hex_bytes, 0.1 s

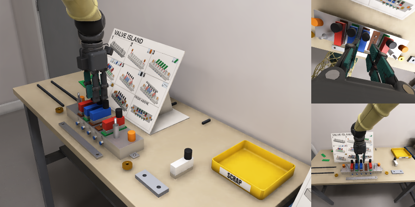R -189 424 917, 0 100 0, 64 0 -77, 28. Camera 570, 0 45 89, 100 0 0

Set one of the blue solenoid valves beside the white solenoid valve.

80180180D800800800BEE
